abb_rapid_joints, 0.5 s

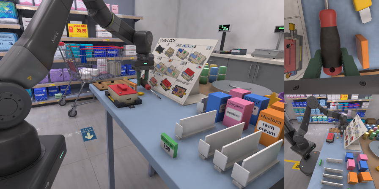R joints -49 45 66 0 69 -63, 499 397 35, 0 -1 -100, -93 -36 0, 32. Torso joints 378. Base. Camera 370 -440 266, 14 93 -33, 99 -14 3
MoveAbsJ [-48.5,45.4,65.9,-0.2,69.1,-62.7], vmax, fine, tool0;
g_MoveTo 31.9;
Set_torso [378.1];
Set_base [0.0,0.0,0.0];

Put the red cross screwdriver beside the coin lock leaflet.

MoveAbsJ [-48.7,46.9,67.0,0.5,65.8,-62.8], vmax, fine, tool0;
g_MoveTo 0.0;
Set_base [-0.3,0.2,0.0];
